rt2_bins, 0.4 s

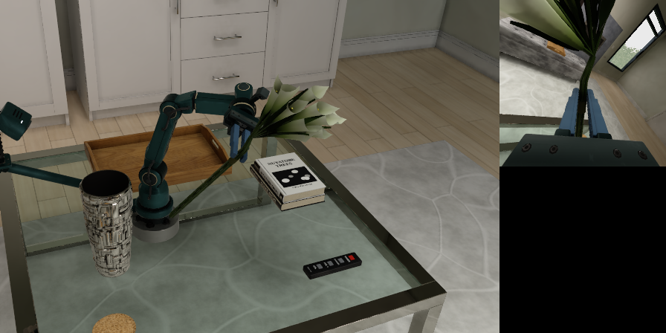R 345 111 448, 88 -42 -20, -28 -82 49, 15. Camera 1372 -362 1146, -76 37 -54, 40 91 6

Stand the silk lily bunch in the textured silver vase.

0 127 115 187 90 87 119 254
